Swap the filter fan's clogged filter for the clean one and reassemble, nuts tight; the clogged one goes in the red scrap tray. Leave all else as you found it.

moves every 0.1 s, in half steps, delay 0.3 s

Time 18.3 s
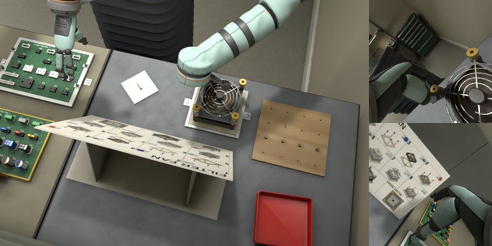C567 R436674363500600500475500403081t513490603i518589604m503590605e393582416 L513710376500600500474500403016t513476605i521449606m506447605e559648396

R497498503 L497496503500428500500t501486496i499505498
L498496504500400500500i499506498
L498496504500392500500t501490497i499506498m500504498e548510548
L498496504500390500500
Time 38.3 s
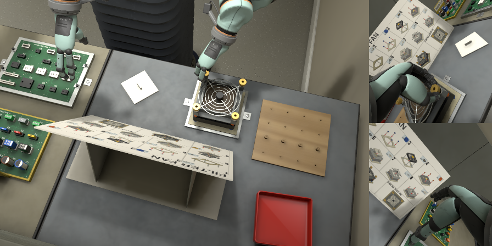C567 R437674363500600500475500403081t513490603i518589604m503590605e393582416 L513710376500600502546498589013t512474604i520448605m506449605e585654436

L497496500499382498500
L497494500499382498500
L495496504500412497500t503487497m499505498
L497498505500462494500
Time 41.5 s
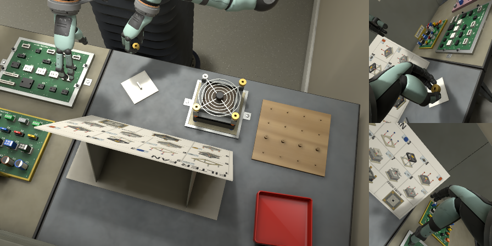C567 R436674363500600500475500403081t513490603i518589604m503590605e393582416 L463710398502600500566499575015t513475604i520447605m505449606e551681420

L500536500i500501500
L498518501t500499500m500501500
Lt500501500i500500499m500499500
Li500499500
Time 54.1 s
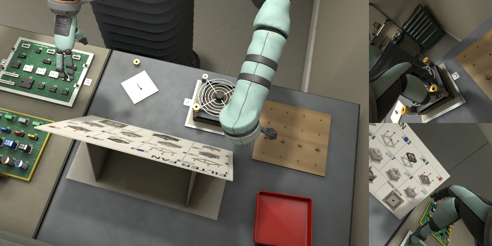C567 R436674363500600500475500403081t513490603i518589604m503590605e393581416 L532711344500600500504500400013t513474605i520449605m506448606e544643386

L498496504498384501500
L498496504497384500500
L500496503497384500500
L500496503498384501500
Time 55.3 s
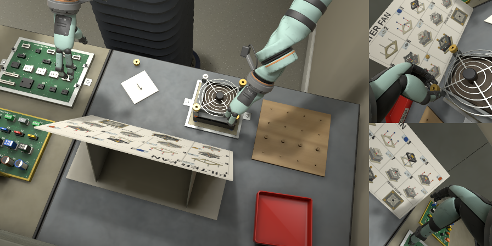C567 R436674364500600500475500403081t513490603i518589604m503590605e393582416 L532710344501600500561499579013t514473604i521449605m505448606e580627412

L498496504499394498500
L500496503499386498500
L500496503499382498500t501492498i499504498m500504498
L500496503499382498500t500499500i500501500m500501500
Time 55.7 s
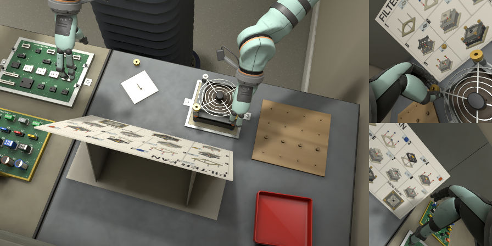C567 R436674364500600500475500403081t513490603i518589604m503590605e393582416 L532710344500600502506498600013t513473605i520449606m505448606e582635416

L498496504500428497500t499501500i500499500m500499500
L498496504500520497500i500498500m500498500
L498496504502590499500t500501500i500497500m500497500
L500496506500616500500t500502500i500497500m500497500
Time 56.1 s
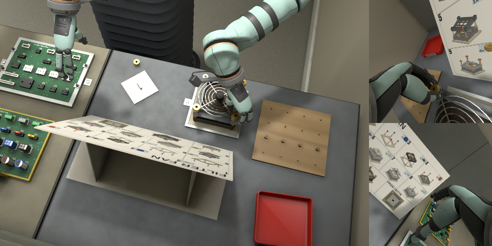C567 R436674363500600500475500403081t513490603i518589604m503590605e393582416 L532710343499600500429499571015t513475605i521449606m505448606e572650410

L500496506500616500500t500503499i500496500m500496500
L497496505500608500500e526434512
L495496504500602500500t500501500i500498500
L498496501500586503500
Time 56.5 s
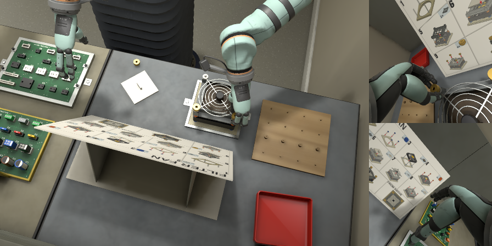C567 R437674364500600500475500403081t513490603i518589604m503590605e393581416 L532710344500600501485499599020t513477605i521445606m505445606e578643415

L500494500500572503500
L502494499498566501500m500501500
L500494500499574498500e492538496
L497494503500596500500i499500500
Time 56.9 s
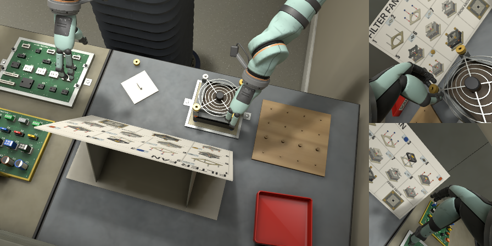C567 R436674363500600500475500403081t513490603i518589604m503590605e393582416 L532711344501600501552499585024t513479605i521443606m505443606e582631415

L497496505500614503500
L495496504500618503500
L496496501500618500500
L496496501502618499500
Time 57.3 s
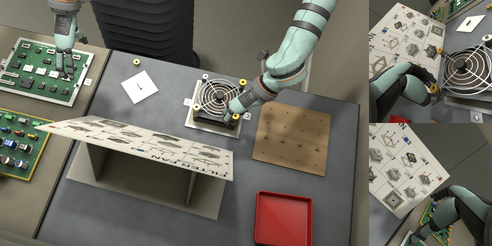C567 R436674364500600500475500403081t513490603i518589604m503590605e393582416 L532710344501600501593499537023t513479605i520443606m505443606e579636413

L495496504500618497500
L497494503500618497500
L500494503500618497500
L500494503499618496500
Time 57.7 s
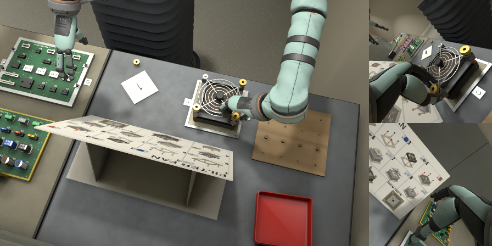C567 R436674363500600500475500403081t513490603i518589604m503590605e393582416 L532710344499600500587501451023t513479605i520443606m505443606e565645400

L500494503499620496500e448490473
L500494503499620496500
L500494503499618496500t500494500i500506500m500506500
L498496501497616497500e515498506
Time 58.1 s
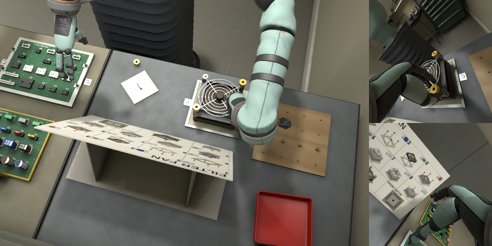C567 R436674363500600500475500403081t513490603i518589604m503590605e393581416 L532710344498600500516500401023t513479605i520443606m505443606e547646389

L498496501499594498500t500494500i500506500m500506500e519488505
L498496504502548499500t499499499i500505499m500501499
Lt499493498i500504499m500503499
Lt500487496i499505498m500505498
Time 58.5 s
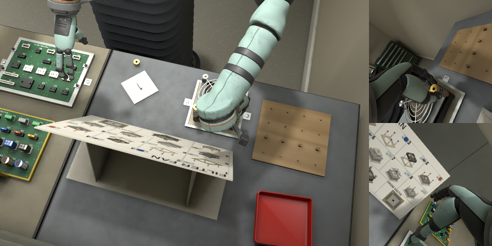C567 R436674363500600500475500403081t513490603i518589604m503590605e393581416 L532710344500600500434500425016t513475605i520447606m505448606e547645388

Lt500485496i499505498m500505498
L498496504498476501500t500488497m500504498
L498496504498430501500t500489497
L498496504500396500500
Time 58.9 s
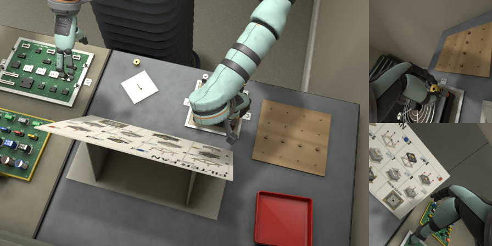C567 R436674363500600500475500403081t513490603i518589604m503590605e393582416 L532710344500600500425500434014t514474605i520448606m505449606e548644388

L498494504499384498500t501488496m500505498
L498494504499384498500t501487496i499506498
L498496504500384500500t502485495m500506497
L500496506498384501500i499507498
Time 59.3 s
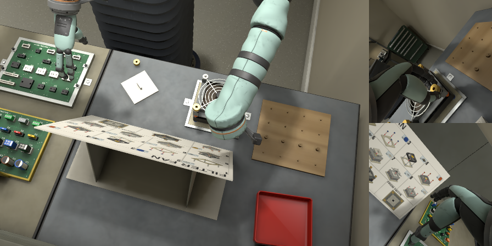C567 R436674363500600500475500403081t513490603i518589604m503590605e393581416 L532710344500600500474500404013t513474605i520449605m505449605e545643386

L500496506498384501500
L500494506500384500500
L498494504500384500500
L498496504498384501500
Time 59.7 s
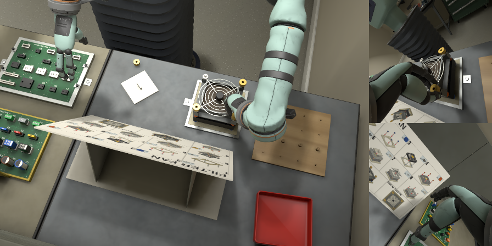C567 R436674363500600500475500403081t513490603i518589604m503590605e393581416 L532710343501600500559499419013t512474605i521449605m505449605e551642389

L498494504498384501500
L498494504497386500500
L498496504497390500500t504485496
L498496504497400500500
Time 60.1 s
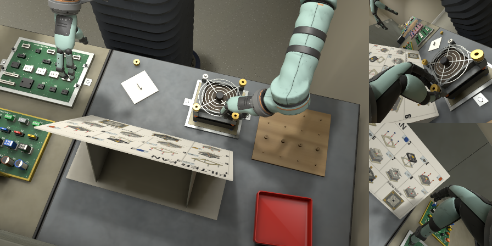C567 R436674364500600500475500403081t513490603i518589604m503590605e393581416 L532710343501600501600499495013t512474604i521449605m505449605e570640402

L498496504497420500500
L497496505498438501500
L495496507500444503500e507504512
L494496505500440500500e512538524
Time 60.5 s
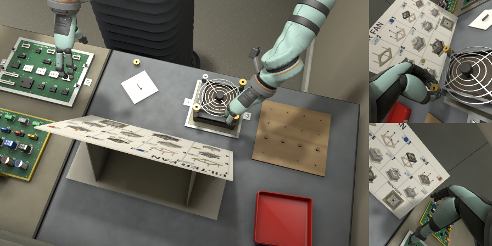C567 R436674364500600500475500403081t513490603i518589604m503590605e393582416 L532710344501600501573498568013t513473605i521448606m505449605e580630412

L497496505500420500500e506562523
L498496504497400500500
L497494503499388498500t504486495i498508497
L498494501499382498500t503489496i498507497m500505498
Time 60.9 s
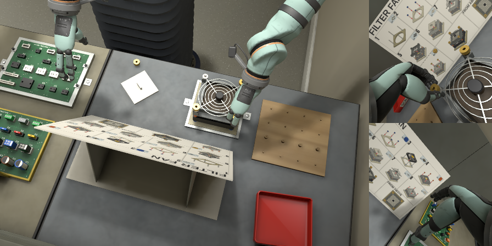C567 R436674363500600500475500403081t513490603i518589604m503590605e393582416 L532710344500600502534498594013t513473605i521448606m505448605e581629414

L498496501499382498500t501496499i499503499m500502499
L498494501500394497500t499500500i500499500m500499500
L497494503500472497500t499500500i500498500m500498500
L498496504500562497500t500501500i500497500m500497500
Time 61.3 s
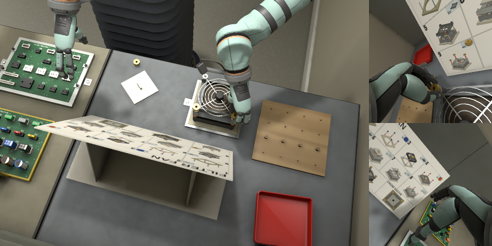C567 R436674364500600500475500403081t513490603i518589604m503590605e393582416 L532710344498600501452499588013t514474605i521448605m505449605e577643413

L500496506500608497500i500497501e553444539
L501496507500618500500t501503499i500495500m500496500
L500496506500612500500m500498500
L497496503500604500500i500498500e517438504
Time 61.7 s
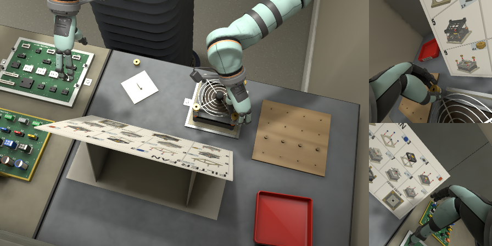C567 R436674363500600500475500403081t513490603i518589604m503590605e393581416 L532710343499600501453499588018t513476605i521446605m505446605e574647411

L498496501501592502500t500501500
L500494500501576502500i500501500
L500494500498566501500
L500494500498564501500e494514492
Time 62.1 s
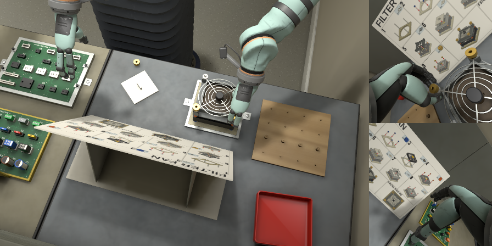C567 R436674364500600500475500403081t513490603i518589604m503590605e393582416 L532710344501600501532499595024t513479604i521442606m505443605e582633416

L501496502500582500500t499499500e490558498
L498496504500604500500i499500500
L495496504500616503500
L494494502501620502500
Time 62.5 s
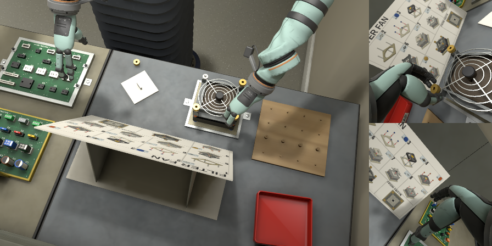C567 R436674363500600500475500403081t513490603i518589604m503590605e393582416 L532710343501600501576498565023t513479604i521443605m505443605e581629413

L494496502500618500500
L496496501499618498500
L498494504500618497500
L498494504499618496500
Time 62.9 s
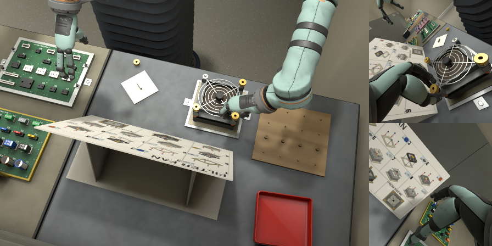C567 R437674363500600500475500403081t513490603i518589604m503590605e393582416 L532710344500600500599500484022t512478604i520443605m505443605e572643406

L498494504499620496500
L500494503499618496500e432490463
L500494503499618496500
L500494503499618496500t500499500i500502500m500501500
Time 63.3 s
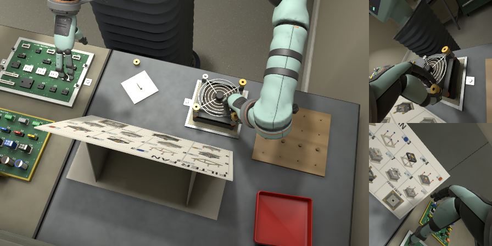C567 R436674363500600500475500403081t513490603i518589604m503590605e393581416 L532710344499600499550500413022t512478604i520443605m505444605e554646392

L498496501499618496500t500495500i500505500m500505500e501502502
L498496501499614496500i500505500
L500494503499578498500t500495500i500505500m500505500
L500494503500530500500t500501500i500506500m500505500
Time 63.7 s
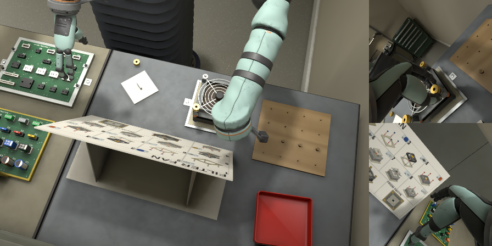C567 R436674363500600500475500403081t513490603i518589604m503590605e393581416 L532710344499600500463499407021t513478604i520444605m505444605e545645388

Lt500495498i500502499m500501499
Lt501489497i499503498m500503498
L497496503499496498500t501483495i499505497m500504497
L498496501499460498500t501485496
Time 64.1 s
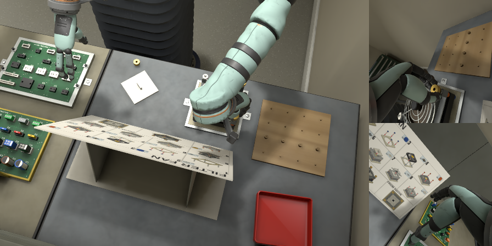C567 R436674364500600500475500403081t513490603i518589604m503590605e393581416 L532710344499600500425500434016t513477605i520449606m505449606e549646389

L500496503500412500500m500505498
L501496504500388500500
L500496503500382500500m499506498
L498496504500382500500
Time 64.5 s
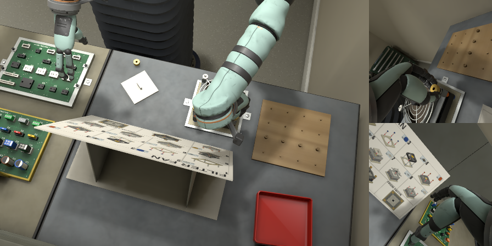C567 R436674363500600500475500403081t513490603i518589604m503590605e393581416 L532710344500600500442500419013t512474604i520449605m506448605e547645388

L500496506500382500500
L498496504500384500500
L498496504500384500500
L500496506498382501500
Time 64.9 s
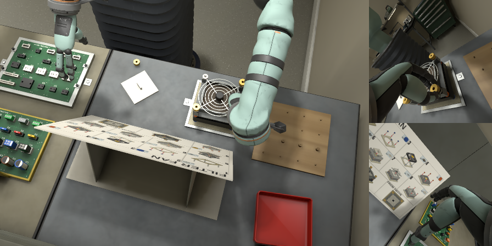C567 R436674363500600500475500403081t513490603i518589604m503590605e393581416 L532710343500600500527500404013t512474604i520448605m505449605e546643387

L498496504498382501500
L498496504498382501500
L498496504498384501500
L498496504498386501500
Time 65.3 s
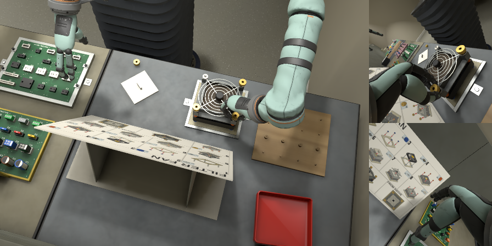C567 R436674363500600500475500403081t513490603i518589604m503590605e393581416 L532710344501600501592500460013t512474604i520448605m505449605e562643397

L500496503499390498500
L498496504497406500500
L498496504497426503500t503488496i498508498
L495496504500438503500
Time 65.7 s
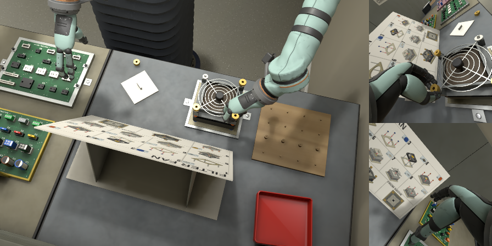C567 R436674364500600500475500403081t513490603i518589604m503590605e393582416 L532710344501600501589498545013t512473604i520448605m505449605e578637411

L494496505501442502500e505512509
L494498505500428500500e508558525
L495496504499406498500e498578520
L500494503497390500500
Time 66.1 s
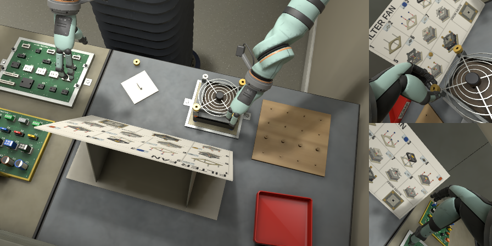C567 R436674363500600500475500403081t513490603i518589604m503590605e393582416 L532710344500600502551499586013t513474604i520448605m505449605e581627413

L498496501497384500500
L498496501499382498500t501493498i499504499m500503499
L497496503500382497500t499500500i500500499m500499500
L497496503500436497500t499501500i500499500
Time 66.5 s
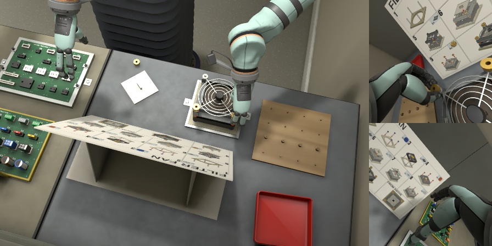C567 R436674364500600500475500403081t513490603i518589604m503590605e393581416 L532710344499600501482499598013t513474604i520448605m505449605e580640416

L497496503500532497500t500501500i500498500m500498500
L500496506500594500500t501501500i500497501m500498500
L501496507500616500500t501502500i500497500m500497500
L500496506500616500500
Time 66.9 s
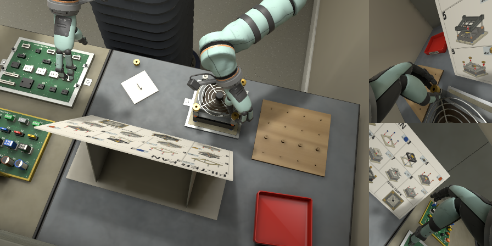C567 R436674363500600500475500403081t513490603i518589604m503590605e393582416 L532710343499600500431499573016t511476605i520447605m505448605e570653410

L498496504500608500500m500498500e525436511
L497496503500598500500i500499500e509430489
L498496501501586502500
L502494499500574503500
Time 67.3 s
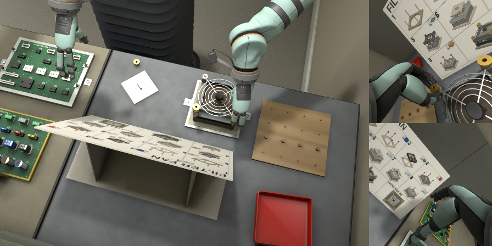C567 R437674364500600500475500403081t513490603i518589604m503590605e393581416 L532710344500600501508499600021t512478605i520444605m505445605e581641417

L502494499498568501500e494512492
L500494500500582500500e490556501
L498496504500604500500m501500500
L497496505500616503500
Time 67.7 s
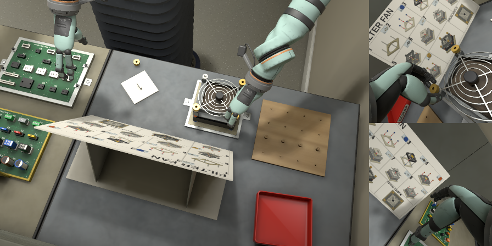C567 R436674363500600500475500403081t513490603i518589604m503590605e393582416 L532710343501600501564499577022t512478605i520444605m505444605e581629415

L494496502500618503500
L494496500500618500500
L496494501500618497500
L495494504500618497500
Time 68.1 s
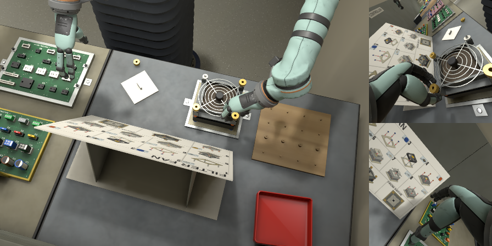C567 R437674364500600500475500403081t513490603i518589604m503590605e393582416 L532710344500600500600500509022t512478605i520443605m505444605e576642411

L498494504500618497500
L500494503499618496500
L500494503499618496500e431490461
L500494503499618496500
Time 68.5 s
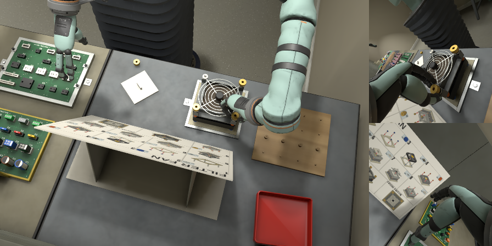C567 R436674363500600500475500403081t513490603i518589604m503590605e393581416 L532710344499600500569501428022t512478605i520443605m506444605e558647395

L500494503499618496500t500498500i500501500m500501500
L498494501499618496500t500494500i500505500m500505500e502494499
L498496501497616497500e518488503
L500496503499582498500t500495500i500505500m500505500
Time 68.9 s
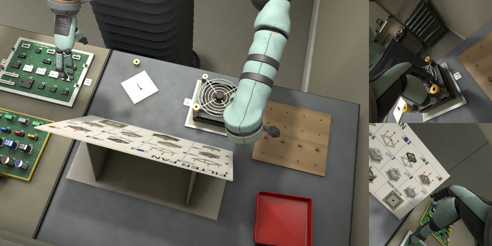C567 R436674363500600500475500403081t513490603i518589604m503590605e393581416 L532710344499600500487500401022t512478605i520443605m506444605e545646388

L498496504502532499500t500501500m499500500
L500496503500506500500t500494498i500502499m500502499
Lt500488496i499504498m500504498
Lt500486496
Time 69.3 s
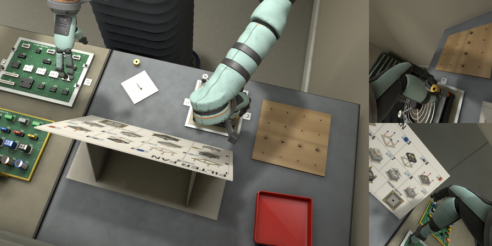C567 R436674364500600500475500403081t513490603i518589604m503590605e393581416 L532710344500600500426500433016t513476605i520448606m506448606e549644389

L498496504500498500500t500489497
L498496504500464500500
L500496506500416500500
L500496506502390499500t500489497m500505498
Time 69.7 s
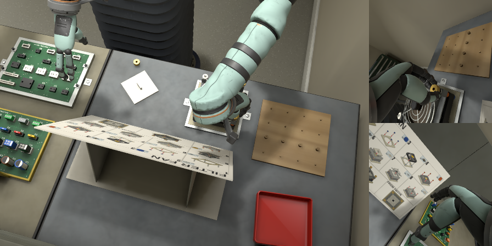C567 R436674363500600500475500403081t513490603i518589604m503590605e393581416 L532710343500600500426500433014t513474604i520448605m505448605e549645389

L498496504502384499500t501487496i499504499
L498496504499384498500t501486496i499505499m499506498
L498496504497384500500
L498496504498384501500
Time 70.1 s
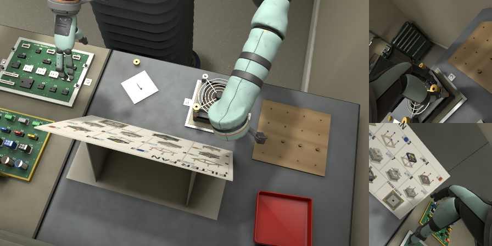C567 R436674363500600500475500403081t513490603i518589604m503590605e393581416 L532710344500600501480501402014t513474605i520448605m506448605e545643386

L498496504500384500500e571518547
L498496504500384500500
L498496504498384501500
L500496503498384501500e585482573
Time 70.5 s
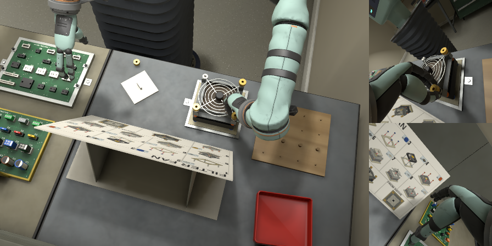C567 R436674364500600500475500403081t513490603i518589604m503590605e393581416 L532710344501600500564500423013t513474604i520448605m505448605e552642390

L500496503498384501500
L500496503497388500500
L500498503497392500500
L500498503497404500500e523436515
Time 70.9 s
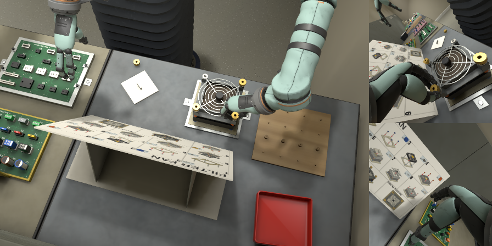C567 R436674364500600500475500403081t513490603i518589604m503590605e393581416 L532710344501600502600499502013t512473604i520448605m505448605e571642405

L500496503497424500500
L498496504498438501500e504478502
L495498504500440500500e507520515
L495498504500426500500e508564528
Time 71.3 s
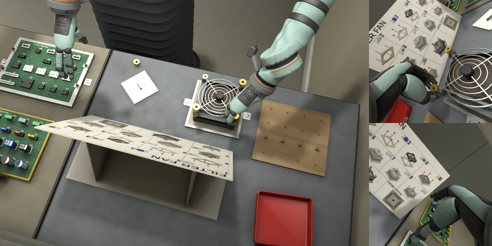C567 R436674364500600500475500403081t513490603i518589604m503590605e393582416 L532710344501600501570499572013t513473604i520448605m505448605e581631414

L498496504498406501500e498580523
L500496503497390500500m500508497
L498496501499384498500
L498496501499382498500t500494498i499504499m500504498
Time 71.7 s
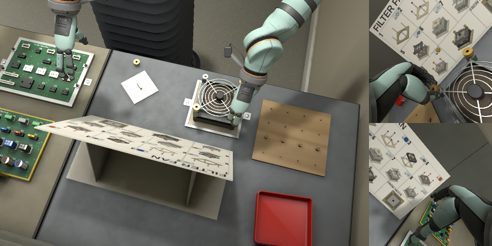C567 R437674363500600500475500403081t513490603i518589604m503590605e393582416 L532710344499600501524499597013t512473604i520448605m505447606e582633417

L500496503500382497500t499500500i500501500m500499500
L500496503500438497500t499501500i500499500
L500496503500532497500t500501500i500498500m500498500
L500496506502594499500t500501500i500497500m500497500
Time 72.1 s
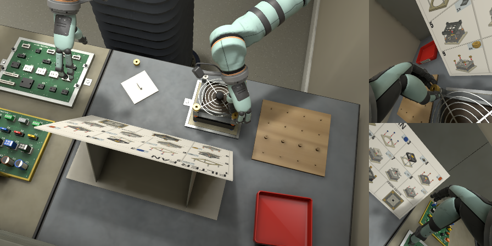C567 R436674363500600500475500403081t513490603i518589604m503590605e393582416 L532710344498600500440499580014t513474605i520448606m505447605e575650414

L501496507500616500500t500501500i500496500m500497500
L498496504500618500500t500502499m500497500e546428530
L495498504501614502500
L496496501501604502500t500501500e511432491
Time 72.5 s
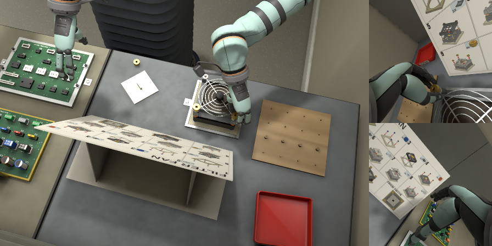C567 R436674364500600500475500403081t513490603i518589604m503590605e393581416 L532710344500600501465499594019t512476605i520445606m505445605e576650415

L497494500498588501500
L502492499498574501500t500501500
L502494499498570501500m500501500e492514491
L500494500498586501500e485558494
